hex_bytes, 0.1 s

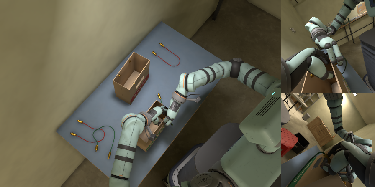R 115 1148 351, -31 91 -26, -42 -38 -83, 1, tips 19 29 89, 16 47 91, 6 38 52. L 99 1137 366, 39 92 -1, -51 20 -84, 33, tips 13 -16 104, 18 -62 105, 4 -62 105. Base. Camera 1310, 0 92 39, 100 0 0

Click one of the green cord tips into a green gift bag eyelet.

800800800800800800FFF8008008008008008008008008008008008008008008009757D47E28037EA7FA806800800800800800800
